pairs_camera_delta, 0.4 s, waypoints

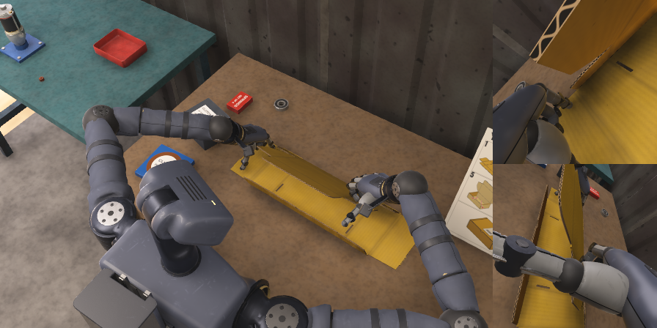R 299 113 1462, 9 63 77, -50 -64 58, 66, tips 122 1 31, 23 80 105, 5 84 111, -13 78 106, -32 68 91. L 40 -24 1780, 12 62 78, -77 55 -32, 72, tips 12 15 122, 14 -100 125, 7 -44 67, -10 -42 59, -22 -41 54. Base. Camera 1370, -9 -63 -77

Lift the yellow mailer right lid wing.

R: position x=+66 y=-64 z=+16 rotation rx=+2.3 ry=-4.2 rz=-2.0 thumb thumb_x=+0 thumb_y=+0 thumb_z=+0 index index_x=+0 index_y=+1 index_z=+0 middle middle_x=+0 middle_y=+0 middle_z=+1 ring ring_x=+0 ring_y=+0 ring_z=+0 little little_x=+0 little_y=+0 little_z=+0 | L: position x=-1 y=+13 z=+17 rotation rx=+0.1 ry=+0.2 rz=-0.3 grip=-15 thumb thumb_x=+3 thumb_y=-11 thumb_z=+4 index index_x=+1 index_y=+2 index_z=+1 middle middle_x=+0 middle_y=+0 middle_z=+0 ring ring_x=+0 ring_y=+0 ring_z=+0 little little_x=+0 little_y=+0 little_z=+0 | base forward=+0 left=+0 turn_left=+0.0
